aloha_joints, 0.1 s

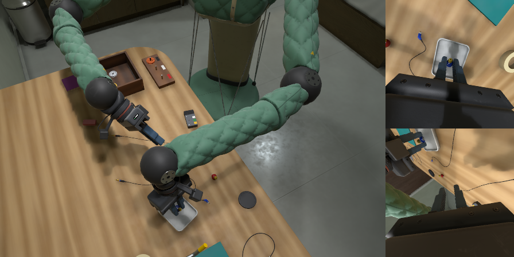R joints 72 33 -73 89 -75 56 -117, 875 19 882, 5 76 -65, -29 -61 -74, 22. L joints 73 17 -65 59 -126 101 -76, 1024 142 816, 7 20 -98, 93 -36 -1, 15. Torso joints 563. Camera 1261 278 1592, -54 -20 -82, -36 93 0
[1.280, 0.305, -1.136, 1.037, -2.201, 1.762, -1.327, 0.14, 1.261, 0.583, -1.272, 1.554, -1.303, 0.978, -2.047, 0.20, 0.563]

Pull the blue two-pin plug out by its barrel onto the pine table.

[1.270, 0.300, -1.143, 1.028, -2.205, 1.741, -1.326, 0.10, 1.261, 0.583, -1.271, 1.555, -1.302, 0.978, -2.047, 0.20, 0.563]
